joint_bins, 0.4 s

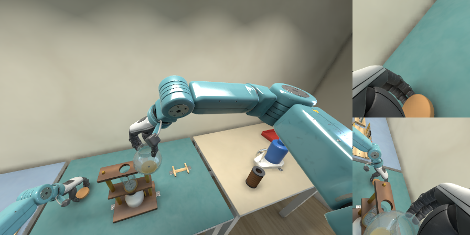R joints 103 29 -82 117 75 -71 48, 419 -2 396, 0 0 -100, 71 70 0, 47, tips 15 15 124, 21 77 126, 4 77 126. L joints 41 38 -44 54 64 -36 -16, 572 366 22, 0 0 -100, -96 26 0, 50, tips 15 -15 124, 21 -80 125, 4 -79 125. Torso joints 369. Base. Camera 134 -24 687, 82 -23 -53, -27 -96 0

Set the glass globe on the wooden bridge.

123 76 123 66 119 134 118 85 128 128 128 128 128 128 128 128 128 128 128 128 129 128 128 129 94 128 128 128 128 128 128 128 128 129 128 128 128 128
